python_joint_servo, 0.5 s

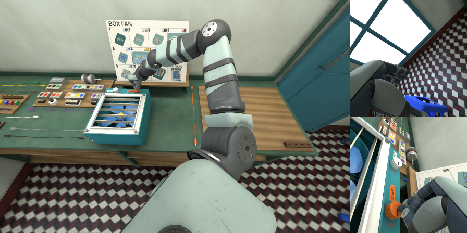R joints 127 42 30 94 20 3 -49, 611 -277 150, 11 2 -99, 97 20 12, 0, tips 17 37 68, 15 40 105, 5 36 62, -8 34 55. L joints 153 33 -103 127 -58 8 -34, 141 589 169, 0 0 -100, -63 -78 0, 81, tips 13 10 103, 18 -89 104, 3 -89 105, -11 -90 102. Torso joints 720. Base. Head -48 57. Camera 100 -51 640, 36 -40 -84, -74 -68 0
right.servo_j([2.223, 0.739, 0.525, 1.648, 0.355, 0.054, -0.860])
right.gripper.move(0.000)
right.move_thumb(0.017, 0.037, 0.068)
right.move_index(0.015, 0.040, 0.105)
right.move_middle(0.005, 0.036, 0.062)
right.move_ring(-0.008, 0.034, 0.055)
left.servo_j([2.669, 0.581, -1.804, 2.210, -1.016, 0.147, -0.591])
left.gripper.move(0.081)
left.move_thumb(0.013, 0.010, 0.103)
left.move_index(0.018, -0.089, 0.104)
left.move_middle(0.003, -0.089, 0.105)
left.move_ring(-0.011, -0.090, 0.102)
torso.move(0.720)
base.move(0.000, 0.000, 0.000)
head.move(-0.829, 0.998)

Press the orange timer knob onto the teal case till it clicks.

right.servo_j([2.147, 0.738, 0.540, 1.613, 0.319, 0.072, -0.889])
right.move_ring(-0.008, 0.033, 0.056)
left.servo_j([2.661, 0.571, -1.793, 2.213, -1.010, 0.149, -0.581])
torso.move(0.719)
